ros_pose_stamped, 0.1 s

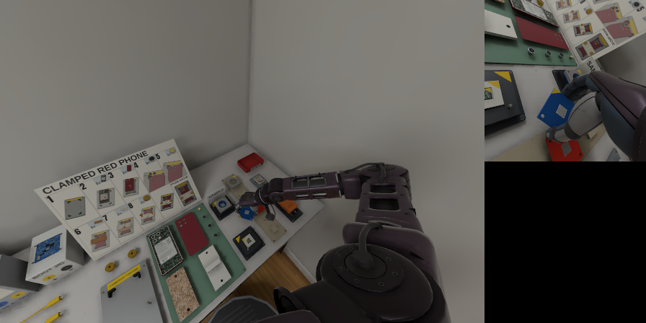R 403 -211 48, 1 2 -100, 70 72 2, 55, tips 13 4 104, 20 72 105, 5 72 105, -8 35 52, -18 34 47. Base. Head -28 44. Camera 123 -42 657, 63 -34 -70, -47 -88 0
pose: {position: {x: 0.4033, y: -0.2109, z: 0.0480}, orientation: {x: 0.377, y: 0.926, z: 0.011, w: 0.002}}
gripper: {position: 0.0549}
thumb: {thumb_x: 0.0128, thumb_y: 0.0041, thumb_z: 0.1044}
index: {index_x: 0.0202, index_y: 0.0717, index_z: 0.1053}
middle: {middle_x: 0.0054, middle_y: 0.0716, middle_z: 0.1048}
ring: {ring_x: -0.0080, ring_y: 0.0347, ring_z: 0.0518}
little: {little_x: -0.0183, little_y: 0.0339, little_z: 0.0468}
base: {forward: 0.0000, left: 0.0000, turn_left: 0.000}
head: {pan: -0.492, tilt: 0.773}

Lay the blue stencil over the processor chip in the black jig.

pose: {position: {x: 0.3776, y: -0.1991, z: 0.0487}, orientation: {x: 0.460, y: 0.888, z: 0.012, w: 0.003}}
gripper: {position: 0.0404}
thumb: {thumb_x: 0.0129, thumb_y: 0.0084, thumb_z: 0.1046}
index: {index_x: 0.0201, index_y: 0.0695, index_z: 0.1053}
middle: {middle_x: 0.0054, middle_y: 0.0696, middle_z: 0.1045}
ring: {ring_x: -0.0080, ring_y: 0.0348, ring_z: 0.0517}
little: {little_x: -0.0182, little_y: 0.0339, little_z: 0.0467}
base: {forward: -0.0001, left: 0.0000, turn_left: 0.000}
